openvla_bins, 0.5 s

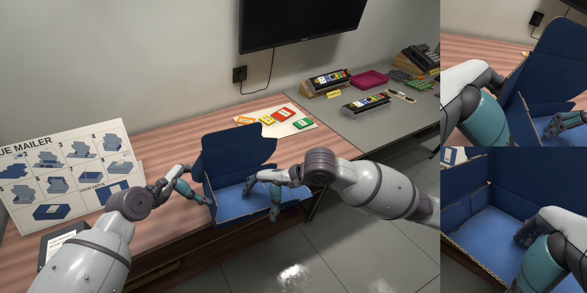R 137 196 745, -23 88 42, -59 -47 66, 112, tips 26 -10 153, 30 124 155, 7 121 153. L -53 130 703, 80 34 49, 21 62 -76, 113, tips 22 6 152, 30 -127 154, 6 -128 155. Base. Camera 697, -4 -72 -69

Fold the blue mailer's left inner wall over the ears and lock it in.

128 128 128 128 128 128 237 128 128 128 128 128 128 128 128 128 136 125 130 140 98 108 233 127 124 129 126 128 128 127 129 128 128 128 128
